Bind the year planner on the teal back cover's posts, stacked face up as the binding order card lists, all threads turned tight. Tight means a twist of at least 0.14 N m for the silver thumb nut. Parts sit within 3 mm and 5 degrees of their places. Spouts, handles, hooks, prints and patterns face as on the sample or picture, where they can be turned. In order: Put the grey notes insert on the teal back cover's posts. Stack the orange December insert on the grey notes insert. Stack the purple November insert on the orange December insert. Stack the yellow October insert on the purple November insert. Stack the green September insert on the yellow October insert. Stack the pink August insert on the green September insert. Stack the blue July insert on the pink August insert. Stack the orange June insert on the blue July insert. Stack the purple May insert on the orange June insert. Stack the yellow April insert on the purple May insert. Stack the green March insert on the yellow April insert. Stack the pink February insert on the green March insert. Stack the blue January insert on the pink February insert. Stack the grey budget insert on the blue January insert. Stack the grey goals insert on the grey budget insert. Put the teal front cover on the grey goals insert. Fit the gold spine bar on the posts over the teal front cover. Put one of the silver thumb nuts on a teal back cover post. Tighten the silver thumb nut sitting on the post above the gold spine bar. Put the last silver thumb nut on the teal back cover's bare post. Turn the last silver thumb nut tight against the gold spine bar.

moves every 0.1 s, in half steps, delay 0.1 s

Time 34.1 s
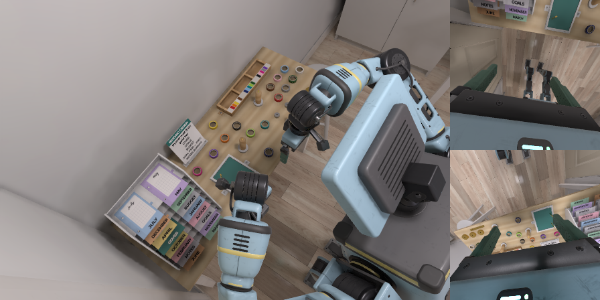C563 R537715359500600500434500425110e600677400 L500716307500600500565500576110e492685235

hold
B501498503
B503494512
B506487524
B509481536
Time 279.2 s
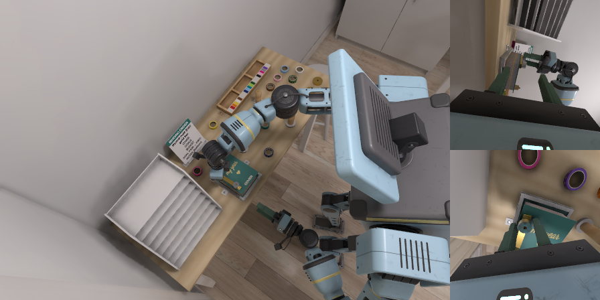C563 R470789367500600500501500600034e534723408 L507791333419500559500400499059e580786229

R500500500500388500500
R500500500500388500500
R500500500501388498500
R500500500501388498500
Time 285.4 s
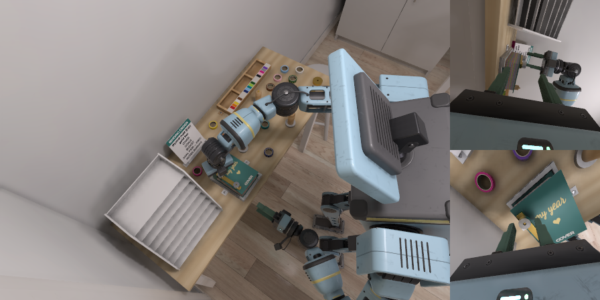C563 R470784367500600500589500546040e534720409 L507791333419500559500400499059e580786229

R529422515
R543424523
R556430529
R561440530e528456571
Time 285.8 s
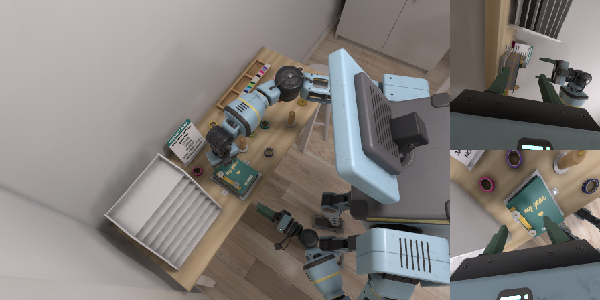C563 R478768370500600500589500546080e536711418 L507791333419500559500400499059e580786229

R557448527e529462561
R545462523e522470543
R529474515e516482528
R517490508
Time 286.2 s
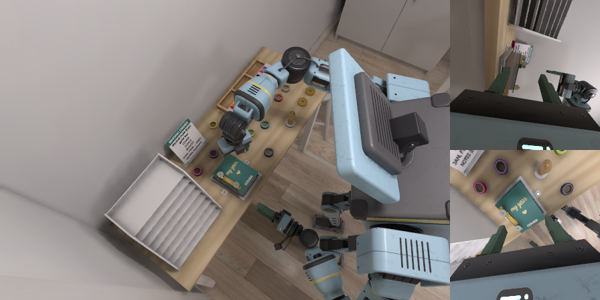C563 R489758376500600500589500546080e542703431 L507791333419500559500400499059e580786229

R506494502
hold
hold
hold
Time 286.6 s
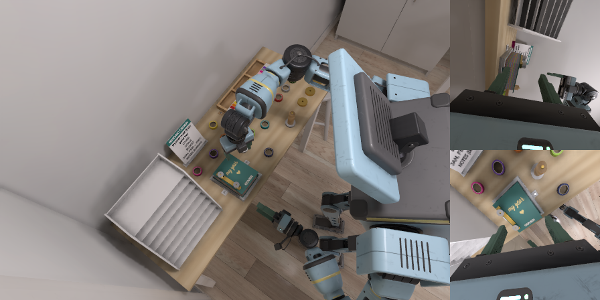C563 R490757377500600500589500546080e543702433 L507791333419500559500400499059e580786229

hold
hold
hold
hold
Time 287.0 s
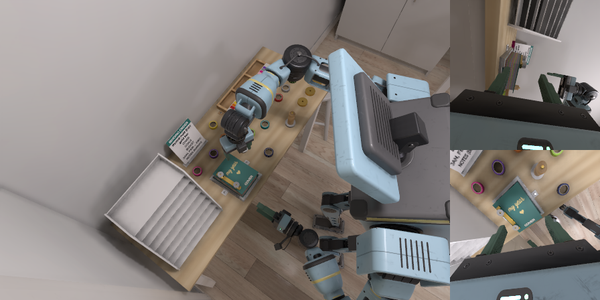C563 R490757377500600500589500546080e543702433 L507791333419500559500400499059e580786229

hold
hold
hold
hold
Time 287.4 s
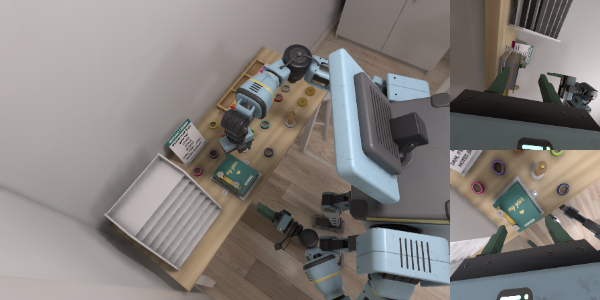C563 R490757377500600500589500546080e542702433 L507791333419500559500400499059e580786229

done
